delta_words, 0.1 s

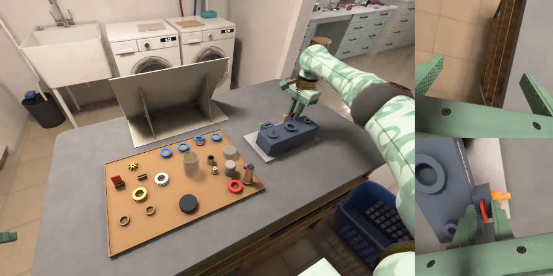R 339 437 588, 0 100 -1, -42 1 91, 22. L -493 445 116, -18 91 38, 91 0 42, 110. Base. Head -25 44. Camera 525, 0 70 72, 100 0 0

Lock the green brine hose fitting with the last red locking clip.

R up 1 tipaway 0 L right 0 B500500500
